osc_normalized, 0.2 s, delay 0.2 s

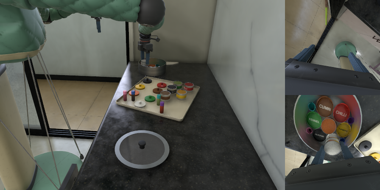R 720 162 82, 0 0 -100, 29 -96 0, 49. L 456 452 242, 0 0 -100, 0 -100 0, 110. Base. Camera 393 -1066 515, 22 85 -47, 97 -24 0

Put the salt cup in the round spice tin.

[0.000, 0.000, -0.078, 0.000, 0.000, 0.000, 0.26, 0.000, 0.000, 0.000, 0.000, 0.000, 0.000, -1.00, 0.000, 0.000, 0.000]
